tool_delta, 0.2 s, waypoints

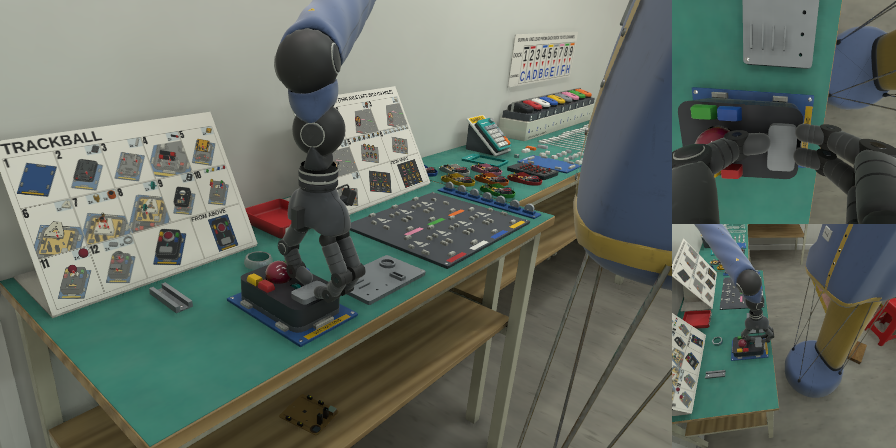R -20 436 781, 0 100 1, 72 0 -70, 27, tips 0 -27 158, 15 22 160, -15 23 159. Camera 483, 1 38 92, 100 -3 0

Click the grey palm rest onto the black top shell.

R500500507500500500485t500508497i500493498m500494499
